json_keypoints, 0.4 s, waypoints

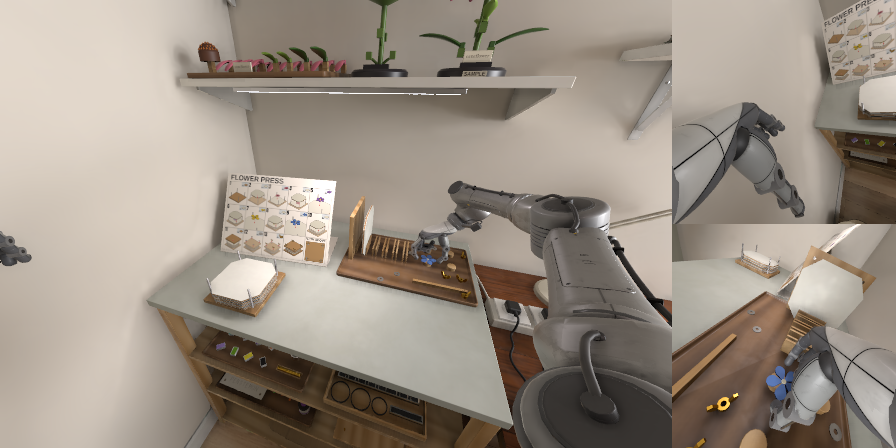R 582 -629 24, -15 16 -98, 71 70 0, 38, tips 13 13 128, 16 89 129, 7 47 80, -11 43 71. L 602 298 306, 0 0 -100, -100 0 0, 104, tips 9 10 133, 25 -112 135, 6 -113 135, -11 -113 131. Base. Head -27 30. Camera 136 -42 558, 77 -39 -51, -45 -89 0
{"right": {"points": [600.0, -647.7, 140.9, 560.9, -649.2, 23.8, 602.3, -608.1, 23.9], "thumb": [13.0, 13.1, 128.0], "index": [16.5, 88.7, 129.5], "middle": [6.9, 46.7, 80.3], "ring": [-10.6, 43.5, 71.5]}, "left": {"points": [602.5, 297.4, 425.8, 540.4, 297.8, 305.9, 664.1, 297.7, 305.6], "thumb": [8.8, 9.9, 133.1], "index": [24.9, -112.5, 134.8], "middle": [6.5, -112.6, 135.3], "ring": [-11.4, -113.3, 131.3]}, "base": [0.0, 0.0, 0.000], "head": [-0.467, 0.528]}

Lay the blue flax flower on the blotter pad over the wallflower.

{"right": {"points": [600.1, -647.8, 140.5, 562.6, -647.9, 23.4, 600.8, -610.0, 23.5], "thumb": [14.0, 17.1, 124.0], "index": [16.5, 84.7, 125.5], "middle": [6.9, 46.7, 80.4], "ring": [-10.4, 43.4, 71.9]}, "left": {"points": [602.6, 297.6, 425.7, 540.4, 297.9, 305.9, 664.1, 297.9, 305.6]}}
